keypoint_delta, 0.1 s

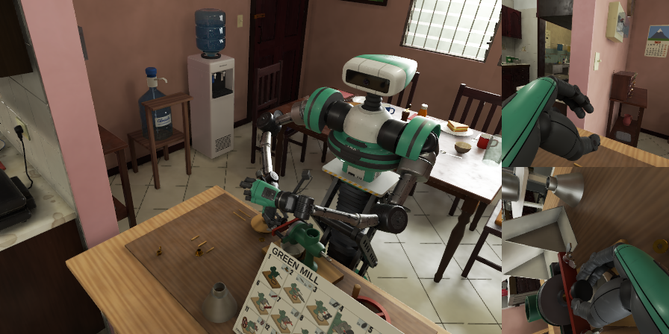R 153 885 1063, 59 -5 -81, -61 62 -49, 24, tips 16 28 124, 24 66 125, 5 67 124, -10 40 63, -21 39 56. L 30 704 1018, -38 52 77, 85 52 7, 30, tips 15 -24 125, 23 -69 126, 6 -70 126, -10 -40 66, -21 -39 60. Base. Camera 1026, 2 52 85, 100 -4 0

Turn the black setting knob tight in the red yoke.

R499502501488504490513494509t503535485i497483494m500483493r500500498l500501498 L501499499496498501504503501t500500500i500500500m500500500l500500500 B500500500
